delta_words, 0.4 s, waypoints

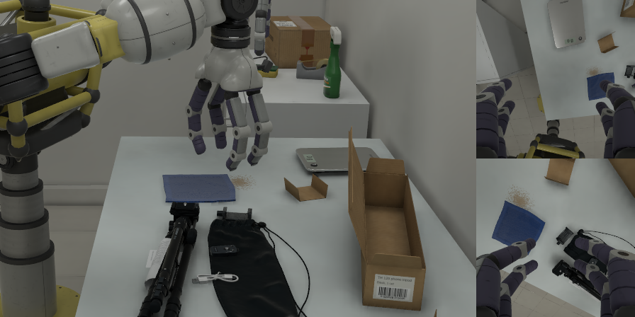R -8 569 1595, -1 100 1, 61 1 -79, 91, tips 29 -58 234, 29 58 234, -29 59 234, -29 -58 234. L 48 401 2025, 0 100 0, -9 0 -100, 202, tips 29 117 235, 29 -117 235, -29 -117 235, -29 117 235. Camera 724, 1 35 94, 100 -3 0

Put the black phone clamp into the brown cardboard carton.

R right 23 down 47 away 4 ccw 40 tipright 1 open 1t500500500i500500500m500500500r500499500 L right 0 tipaway 0
